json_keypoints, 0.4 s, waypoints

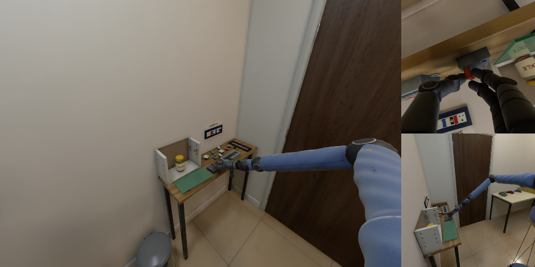R 950 -405 51, 78 37 -50, -20 91 36, 6, tips 0 -15 177, 15 15 179, -15 11 179. Base. Camera 145 -34 737, 87 -25 -42, -27 -96 0
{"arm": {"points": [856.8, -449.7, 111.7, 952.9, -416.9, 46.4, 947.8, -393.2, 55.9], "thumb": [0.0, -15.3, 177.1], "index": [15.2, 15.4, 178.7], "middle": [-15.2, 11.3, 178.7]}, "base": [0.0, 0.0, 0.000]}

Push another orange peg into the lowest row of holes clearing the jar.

{"arm": {"points": [856.8, -450.8, 120.8, 952.6, -415.0, 57.2, 948.6, -396.8, 64.6], "thumb": [0.0, 6.8, 166.4], "index": [15.2, -4.3, 170.6], "middle": [-15.2, -5.8, 170.3]}, "base": [0.2, 0.5, 0.000]}
